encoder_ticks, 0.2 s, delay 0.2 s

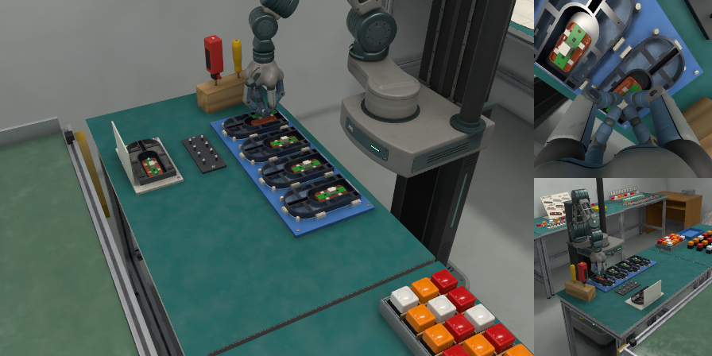R joints 102 -85 15 129 0 36 75, 312 -252 864, 0 0 -100, -4 -100 0, 9, tips 0 -14 156, 16 0 156, 0 14 156, -16 0 156. Torso joints 581. Base. Camera 936 941 1675, -37 -69 -62, -88 47 -1
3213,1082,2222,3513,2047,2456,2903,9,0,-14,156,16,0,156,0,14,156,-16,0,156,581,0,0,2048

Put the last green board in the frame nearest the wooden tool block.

3212,1084,2232,3515,2047,2445,2902,0,0,-11,155,7,-2,151,0,9,153,-6,-2,151,581,0,0,2048
